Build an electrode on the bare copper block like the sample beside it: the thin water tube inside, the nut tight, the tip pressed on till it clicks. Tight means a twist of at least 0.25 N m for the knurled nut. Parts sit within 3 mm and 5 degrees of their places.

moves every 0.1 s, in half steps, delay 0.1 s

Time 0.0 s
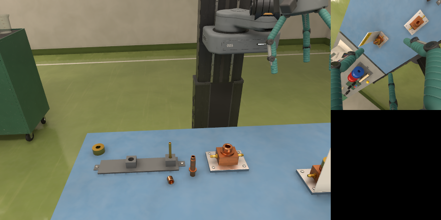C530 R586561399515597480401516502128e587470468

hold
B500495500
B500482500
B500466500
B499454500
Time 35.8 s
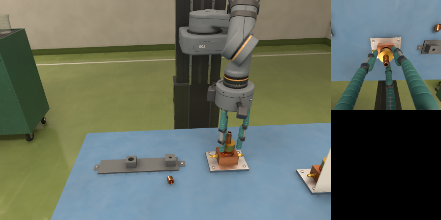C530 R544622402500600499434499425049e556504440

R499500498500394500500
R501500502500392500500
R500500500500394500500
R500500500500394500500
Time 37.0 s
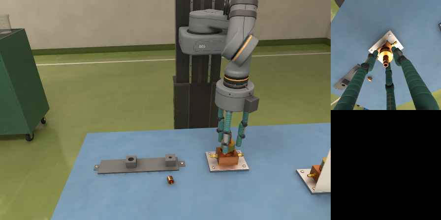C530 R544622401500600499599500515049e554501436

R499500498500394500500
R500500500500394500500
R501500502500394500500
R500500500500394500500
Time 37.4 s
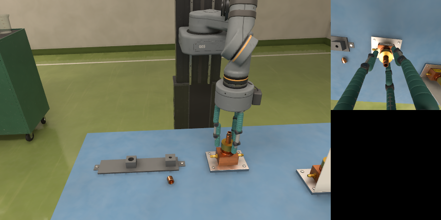C530 R544622401500600499556501583049e552499434

R500500500500394500500
R499500498500394500500
R500500500500394500500
R500500500500396500500e498498497
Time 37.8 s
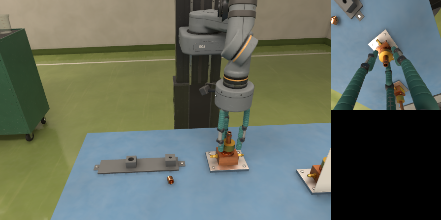C530 R544622401500600499478501598049e551498432

R498500501500414500500
R500500500500440500482
R500500500500490500500
R500500500500540500500
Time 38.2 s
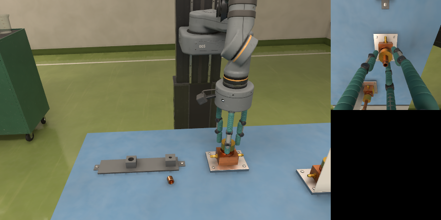C530 R544622401500600499430500572046e550497431

R500500500500576500500
R498500501500598500500
R498500501500606500500
R500500500500608500500
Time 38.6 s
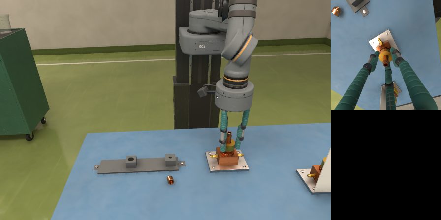C530 R544622401500600499484501599040e551498432

R500500500500608500500
R500500500500606500500e509508513
R500500500502606499500
R500500500502606499500
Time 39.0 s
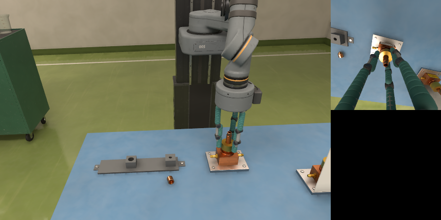C530 R544622401500600499561501579040e552499434

R500500500502608499500
R500500500502608499500
R500500500500606497500
R500500500500606497500
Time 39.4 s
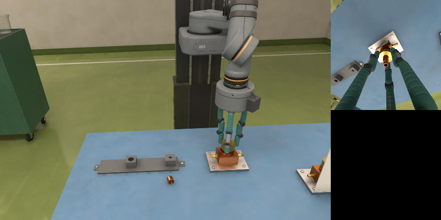C530 R544622401500600499600501509040e553500435

R500500500502608499500
R500500500499608498500e504512509
R500500500499606498500
R500500500500606497500
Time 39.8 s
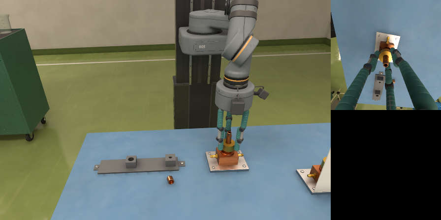C530 R544622401499600499575500434040e554502437

R500500500500608497500
R500500500499606498500
R500500500499606498500
R500500500499606498500
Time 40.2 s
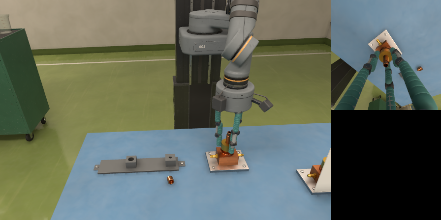C530 R544622401500600499503499400040e555503439

R500500500499606498500e504508512
R500500500499608498500
R500500500499608498500
R500500500499606498500
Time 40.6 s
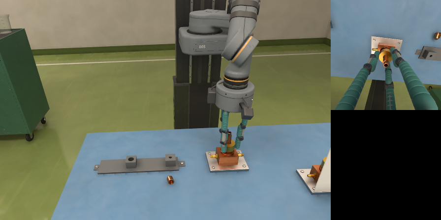C530 R544622401499600499429499430040e556505440

R500500500499606498500
R500500500499604498500
R500500500499586498500
R500500500499564498500
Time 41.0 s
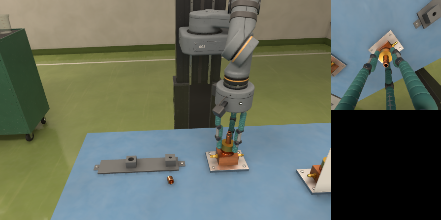C530 R544622401499600499400499500040e557506441

R500500500499534498500
R500500500499512498500
R500500500499502498500
hold
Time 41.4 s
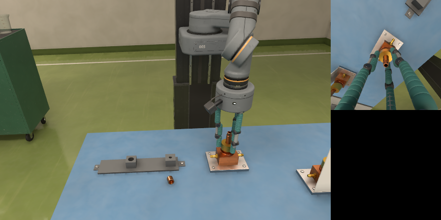C530 R544622401499600499403500523040e557507442

R500500500499494498510
R500500500499474498500
R500500500499450498500e499502506
R500500500500422500500
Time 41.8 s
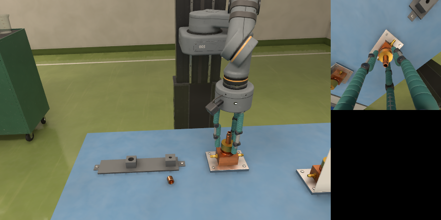C530 R544622401500600499400500509050e556506442

R501500502500402500500
R500500500500396500500
R499500498498394501500
R500500500500392500500
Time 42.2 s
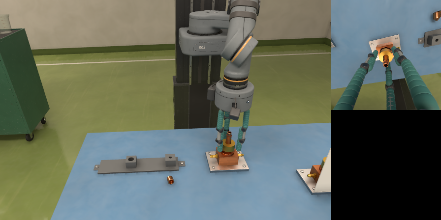C530 R544622401500600499420500440050e556506441

R500500500500392500500
R500500500500394500500
R500500500499394498500
R500500500499394498500
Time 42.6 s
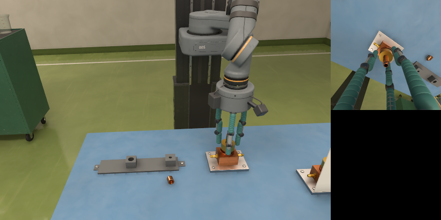C530 R544622401500600499489499401050e555504439

R500500500500394500500
R500500500500394500500
R500500500500392500500
R500500500498394501500e499496496
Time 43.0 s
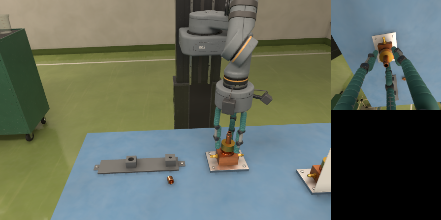C530 R544622401500600499565499424050e554502437

R498500501500394500500
R500500500500392500500
R500500500500392500500
R500500500500394500500
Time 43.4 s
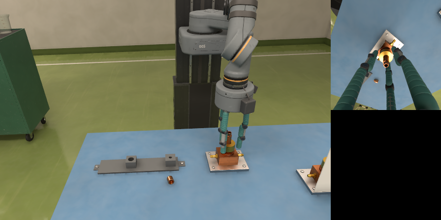C530 R544622401500600499600500496050e554501436

R500500500500394500500
R500500500500394500500e498498497
R500500500500394500500
R500500500500392500500
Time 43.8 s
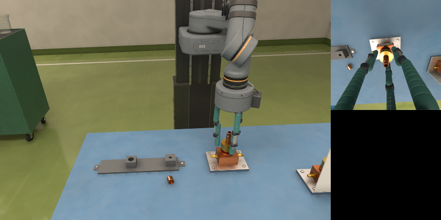C530 R544622401500600499571501570050e553500435

R500500500500392500500
R500500500500394500500
R500500500500394500500
R500500500500394500500
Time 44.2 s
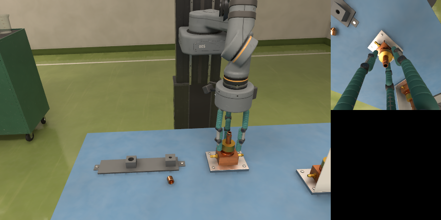C530 R544622401500600499497501600050e551499433

R498500501500398500500
R500500500500414500500
R500500500500440500482
R500500500500490500500
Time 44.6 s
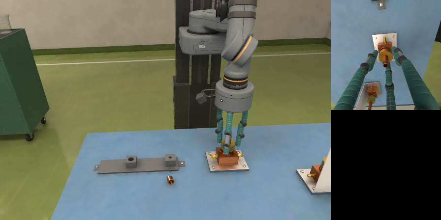C530 R544622401500600500433500574050e550497431

R500500500500540500500
R500500500500576500500e508506511
R500500500500598500500
R500500500500606500500
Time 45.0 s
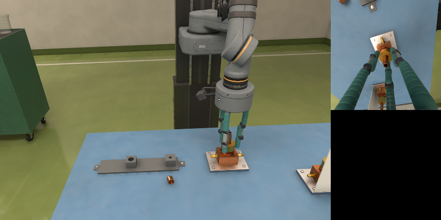C530 R544622401500600499463501593040e551498432

R500500500500606500500
R500500500500606500500
R500500500500608500500
R500500500500608500490
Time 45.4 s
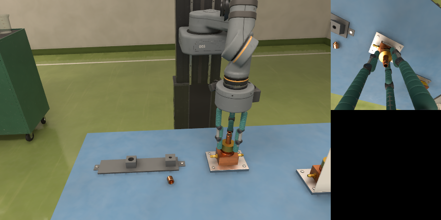C530 R544622401500600499543501590040e552499433

R500500500500606500500
R500500500500606500500
R500500500499606498500e505512511
R500500500499606498500
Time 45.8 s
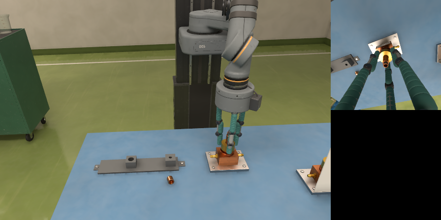C530 R544622401500600499595501531040e553500435

R500500500500606500500
R500500500499608498500
R500500500499608498500
R500500500499606498500
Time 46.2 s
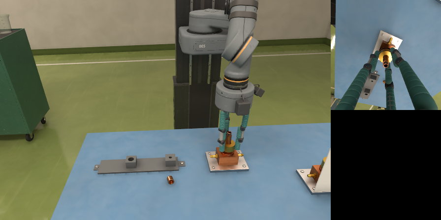C530 R544622401500600499587500451040e554502437

R500500500499606498500
R500500500499608498500
R500500500499606498500
R500500500499606498500e504510512
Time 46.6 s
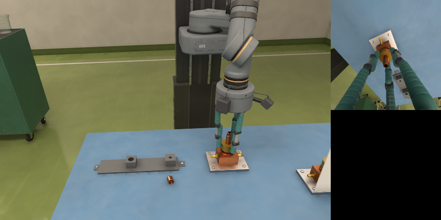C530 R544622401499600499524499403040e555503438

R500500500499606498500
R501500502499608498500
R501500502499608498500
R500500500499606498500
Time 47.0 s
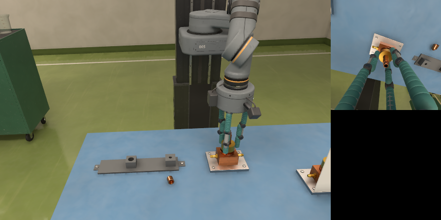C530 R544622401499600499446499416040e556505440

R500500500499606498500
R500500500499606498500
R501500502499604498500
R501500502499586498500
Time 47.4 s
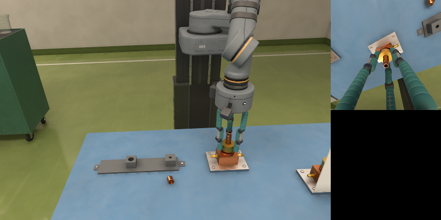C530 R544622401499600500402499481040e556506441

R501500502499564498500e501508509
R500500500499536498500
hold
hold
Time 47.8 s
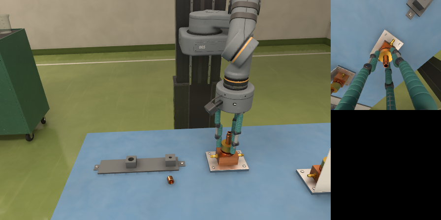C530 R544622401499600500402500521040e557508442

R500500500499476498510
R501500502499448498500
R500500500499424498500
R499500498497406500500
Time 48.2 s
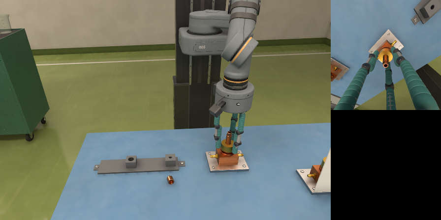C530 R544622402500600500400500495049e557507442

R500500500500398500500
R500500500500398500500
R502500499500398500500
R500500500500398500500
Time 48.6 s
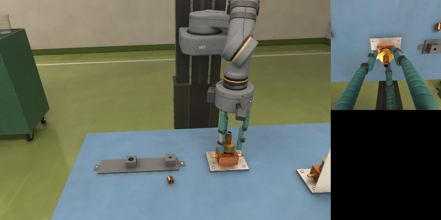C530 R544622401500600499432499427050e556505440

R500500500500396500500
R500500500499396498500e496496498
R500500500499398498500
R500500500498398501500
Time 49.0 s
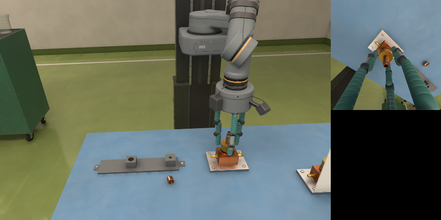C530 R544622401500600499504499400050e555504439

R500500500498398501500
R500500500500398500500
R499500498500398500500
R500500500500398500500
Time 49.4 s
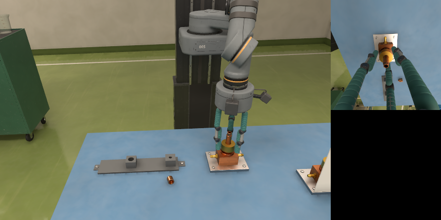C530 R544622401500600499573499432050e554503438

R500500500500398500500
R498500501500398500500
R498500501500398500500e497498500
R500500500500396500500
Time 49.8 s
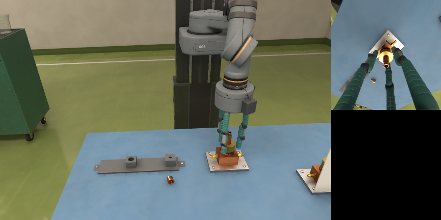C530 R544623401500600499600500504050e553501436

R501500502500396500500
R500500500500398500500
R499500498500398500500
R500500500500402500500
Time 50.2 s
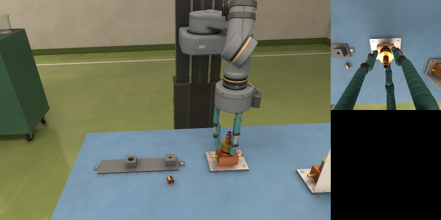C530 R544622401500600499567501574050e552500435

R500500500500418500500
R500500500500442500482
R500500500500492500500
R500500500500540500500
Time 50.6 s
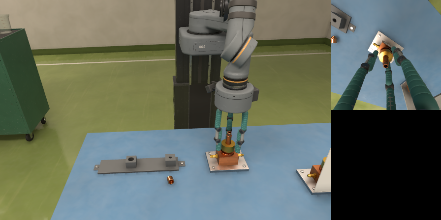C530 R544623401500600499522501598047e551499433

R500500500500576500500
R500500500500598500500
R500500500500606500500
R500500500500608500500
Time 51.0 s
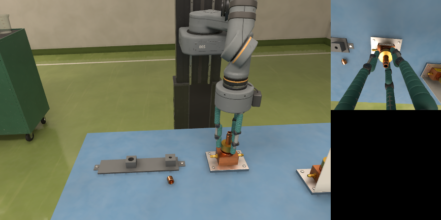C530 R544623401500600499573501568041e552500434

R500500500500608500500e508508511
R500500500502606499500
R500500500502606499500
R500500500502606499500
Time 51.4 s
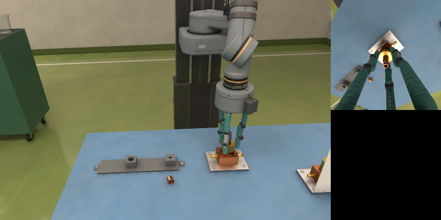C530 R544623401500600499600500493041e553501436

R500500500502608499500
R500500500502608499500
R500500500500606497500
R500500500500606497500e503512510
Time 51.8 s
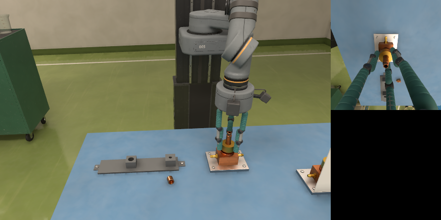C530 R544623401499600499563500422041e554503437

R500500500502608499500
R500500500500608500500
R500500500500606500500
R500500500499602498500
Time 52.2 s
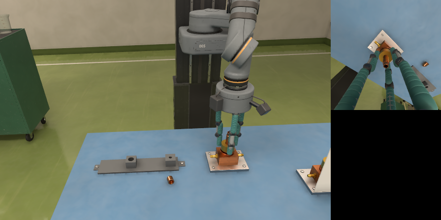C530 R544623401500600499486499401040e556505439

R500500500499586498500
R500500500499568498500
R500500500500544497500
R501500502502526499500
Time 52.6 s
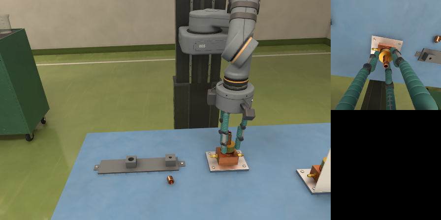C530 R544623401500600499439499421041e556505440

R500500500500518500500
hold
hold
R500500500500508500513
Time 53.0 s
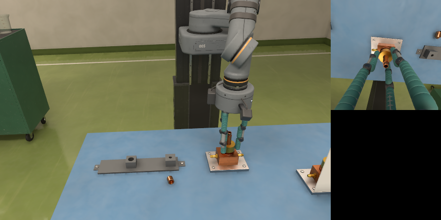C530 R544623401500600499435499424041e556505440

hold
hold
hold
hold
